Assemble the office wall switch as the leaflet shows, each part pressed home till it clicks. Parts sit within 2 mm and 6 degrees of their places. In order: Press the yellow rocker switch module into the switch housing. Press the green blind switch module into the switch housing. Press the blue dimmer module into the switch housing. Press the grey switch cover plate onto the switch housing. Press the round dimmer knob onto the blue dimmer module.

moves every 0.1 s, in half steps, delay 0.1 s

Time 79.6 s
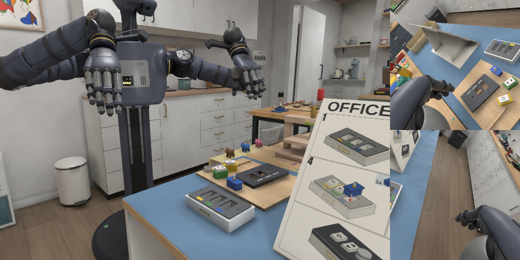C513 R453516386500600500533500406096t515488623i521606624m504606625r487607622l472604602e370496419 L540516450500600500467500594096t515512623i521394624m504394625r487393622l472396602e563511534

hold
B505500500
B518500500
B534500499
B545500499
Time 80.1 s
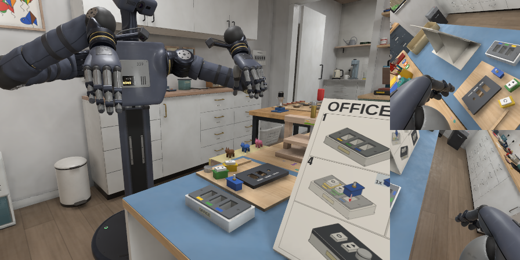C513 R455515383500600499533499406096t515488623i521606624m504606625r487607622l472604602e371496417 L541515447500600499467501594096t515512623i521394624m504394625r487393622l472396602e564511531

B546500499
B538500499
B523500500
hold
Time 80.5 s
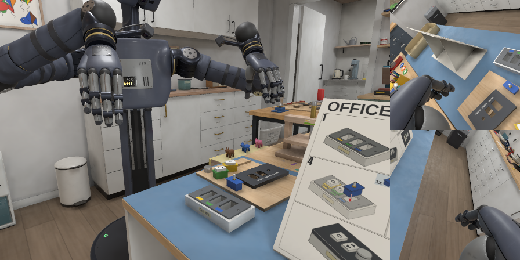C513 R461517364500600501532501405096t515488623i521606624m504606625r487607622l472604602e377496400 L547516428500600501468499595096t515512623i521394624m504394625r487393622l472396602e570511513

hold
hold
hold
hold
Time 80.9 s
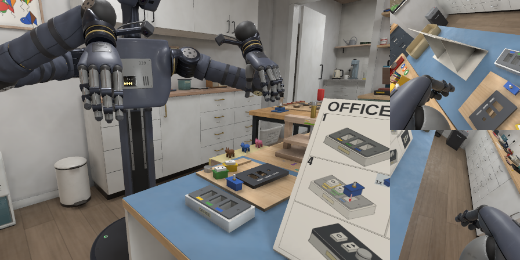C513 R461515365500600500533500405096t515488623i521606624m504606625r487607622l472604602e377496398 L547515429500600500467500595096t515512623i521394624m504394625r487393622l472396602e571511512

hold
hold
hold
hold
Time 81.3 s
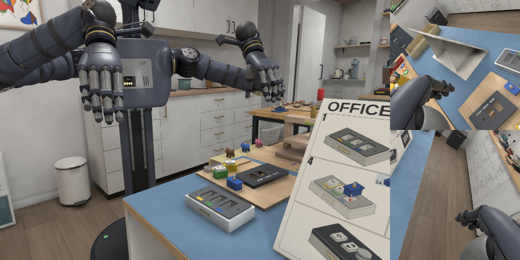C513 R461516364500600500533500405096t515488623i521606624m504606625r487607622l472604602e377496398 L547516429500600500467500595096t515512623i521394624m504394625r487393622l472396602e571511512

hold
R497494496497494494500
R495486493494490487500
R490480487491484479500
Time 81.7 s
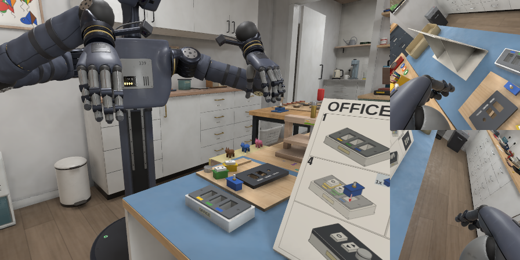C513 R461515364503600499535498406096t515488623i521606624m504606625r487607622l472604602e376496398 L548516428500600500467500595096t515512623i521394624m504394625r487393622l472396602e571511512

R489476481488480474500
R489474480485478472500
R489472481485478470500
R489472481485478470500
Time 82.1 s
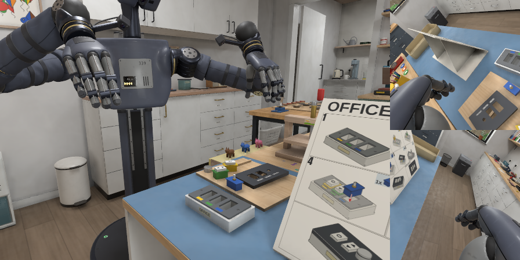C513 R459510360522597491546482413096t515488623i521606624m504606625r487607622l472604602e366500400 L547516428500600500467500595096t515512623i521394624m504394625r487393622l472396602e571511512

R489474481487478472500
R489478481488480476500
R491482483490484477500
R494486487493486481500
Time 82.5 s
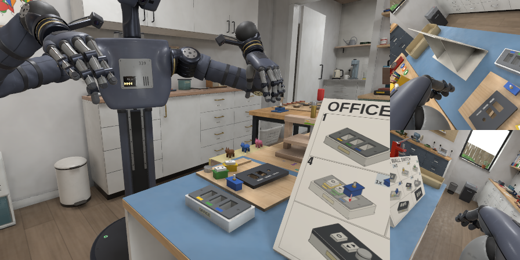C513 R458504356542590487554464424096t515488623i521606624m504606625r487607622l472604602e357504404 L547516428500600500467500595096t515512623i521394624m504394625r487393622l472396602e571511512

R495490491494490487500
R497494496
hold
hold
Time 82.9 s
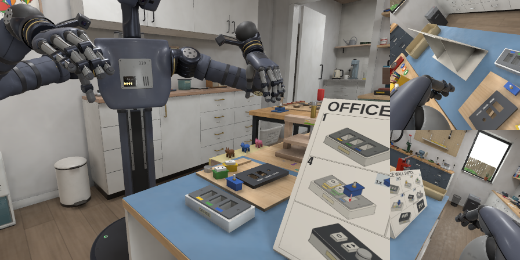C513 R457502354549586487555458428096t515488623i521606624m504606625r487607622l472604602e353506406 L547516428500600500467500595096t515512623i521394624m504394625r487393622l472396602e571511512

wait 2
Li501500500r500508501l500501501
Li502500500m501500500r500538496l502520507
Li502500500m502500500r502563471l505552498
Lr502553450l507562471
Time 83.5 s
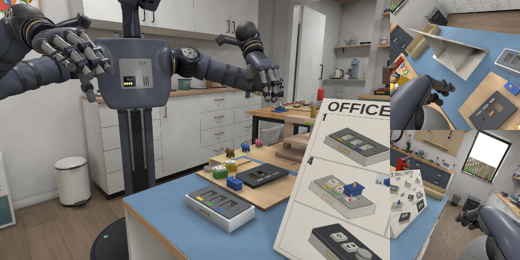C513 R457502354549586487555458428096t515488623i521606624m504606625r487607622l472604602e353506406 L547516428500600500467500595096t515512623i522395624m504394625r487407623l472401605e571511512

Lr502526452l505541452
Lr501504473
Ll500500483
hold
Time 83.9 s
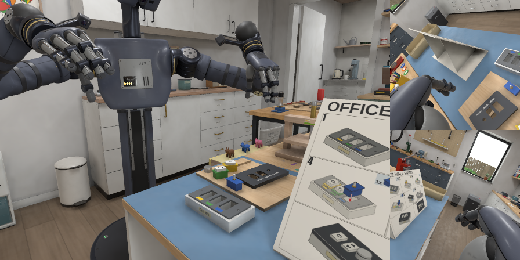C513 R457502354549586487555458428096t515488623i521606624m504606625r487607622l472604602e353506406 L547516429500600500467500595096t515512623i523394624m506394625r490460568l478462563e571511512

L496506501t500492501i501511501m500508500r500500499l500499498
L488520500t500488501i501515501m500512500
L480538501500502500500t500488501i500513500m500512500
L472552500500508500500t500488500i500511500m500512500
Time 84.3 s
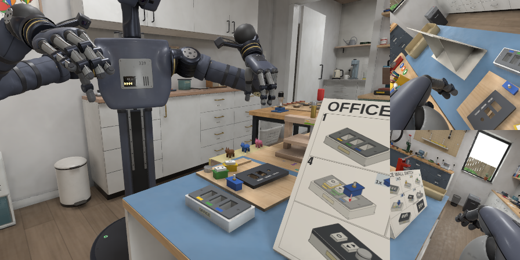C513 R457502354549586487555458428096t515488623i521606624m504606625r487607622l472604602e353506406 L546518428500600500467500595082t515503624i524407625m506403625r490460566l478461560e570512512

L472552500500522500500t500487500i500512500m500512500l501500500
L474546502500542500500t500487500i500512500m500512500
L480538501500554500500t500488500i500506500m500512500
L482536501500558500500t500496500i500505500m500505500
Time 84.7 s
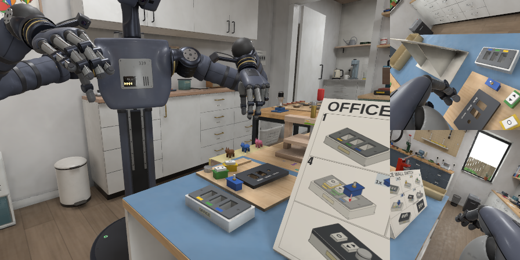C513 R457502354549586487555458428096t515488623i521606624m504606625r487607622l472604602e353506406 L540529429500600500489500599053t515488624i524421625m506418625r490460566l479461560e570515517

L482536501500558502500t500498500m500505500
L482538501498558502500t500497500i500503500
L482538501498558500500r500500499
L480538501500558500500t501486498i499507499m500507498r500500497l500500498
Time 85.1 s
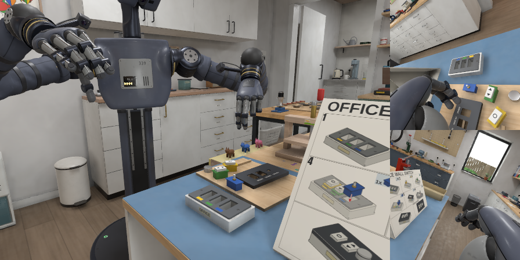C513 R457502354549586487555458428096t515488623i521606624m504606625r487607622l472604602e353506406 L537536429500600500526500597045t515484624i524425625m506424625r490460566l479461560e569516522

L480536499500560500500t500497500i500502500m500502500r500500499l500500499
L482536499500560500500t500502500i500499500m500499500r500500501
L484538500500558500500l500500501
L484538500500558500500
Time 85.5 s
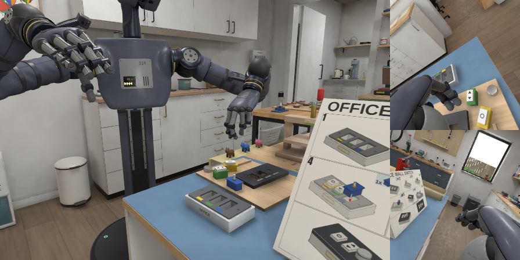C513 R457502354549586487555458428096t515488623i521606624m504606625r487607622l472604602e353506406 L533544429500600500565500576035t515478624i524428625m506427625r490460565l479461559e567520518

L484538500500558500500i500499500
L484538500500560500500
L486536500500556500500
L488532500500548500500
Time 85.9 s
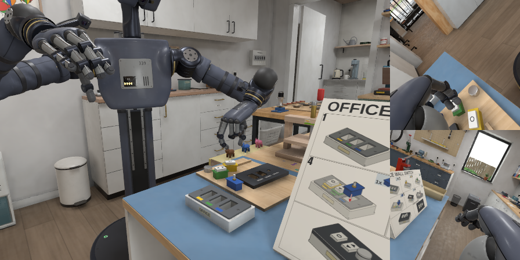C513 R457502354549586487555458428096t515488623i521606624m504606625r487607622l472604602e353506406 L529553429500600500593500537041t515481624i524425625m506425625r490460566l478461560e565525510

L492526499500538500500
L496522501500528500500
L498518500500518500500
L498516500
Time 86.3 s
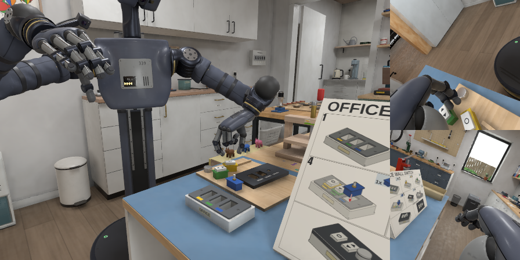C513 R457502354549586487555458428096t515488623i521606624m504606625r487607622l472604602e353506406 L527559429500600500599500512041t515481624i524425625m506425625r490460566l478461560e562528504

L500512500500502500500
hold
hold
hold
L498512500
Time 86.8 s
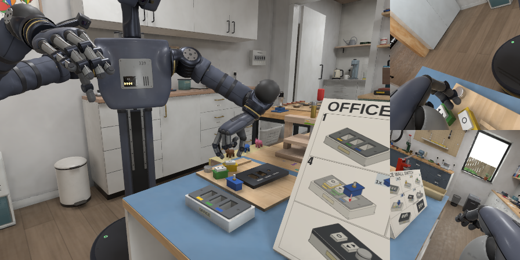C513 R457502354549586487555458428096t515488623i521606624m504606625r487607622l472604602e353506406 L527561429500600500599500510041t515481624i524425625m506425625r490460566l478461560e561529503

L498522500500500498500
L498522500
L500518500
L500514500
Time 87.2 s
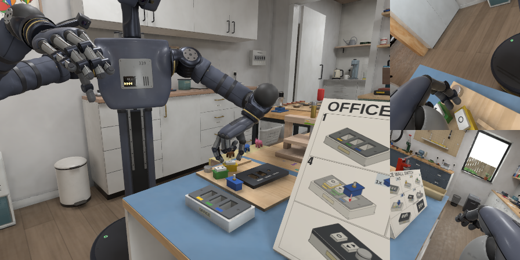C513 R457502354549586487555458428096t515488623i521606624m504606625r487607622l472604602e353506406 L527564429501600500599499510041t515481624i524425625m506425625r490460566l478461560e561530503

L500508500
L500504500
hold
Lt500495500i500505500m500504500
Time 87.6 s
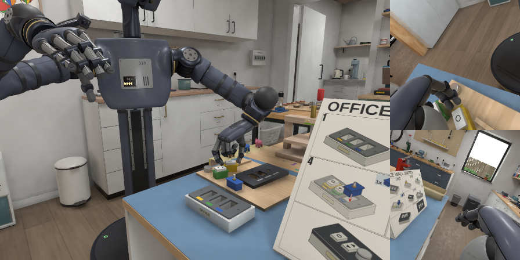C513 R457502354549586487555458428096t515488623i521606624m504606625r487607622l472604602e353506406 L527566429500600500599500510041t515481624i524425625m506425625r490460566l478461560e561531504

hold
Li500505500m500504500
Lt500496500i500505500m500504500
Li500505500m500504500
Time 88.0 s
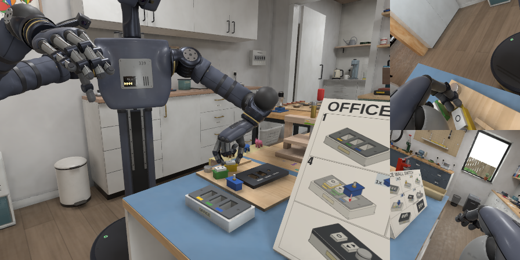C513 R457502354549586487555458428096t515488623i521606624m504606625r487607622l472604602e353506406 L527566429500600500599500510033t515477624i524430625m506429625r490460566l478461560e560531504

Lt500501500i500505500m501500500
Lt500499500i500501500m500501500
Lt500493499i500502499m500503499r500500499
Lt501487497i499504498m500505498r500500497l500500497
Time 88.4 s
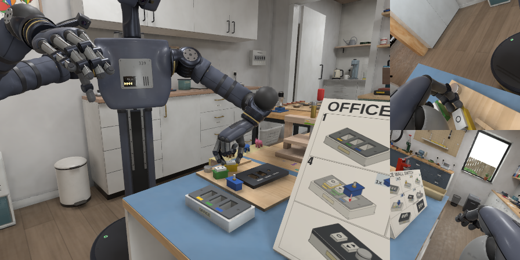C513 R457502354549586487555458428096t515488623i521606624m504606625r487607622l472604602e353506406 L527566429500600500599500510032t515478625i524433626m506430625r490460566l478461560e561531504

Lt501484496i499507498m500507497l501500497
Lr500500497
Lm500508498r500500497l501499498
Ll501500498
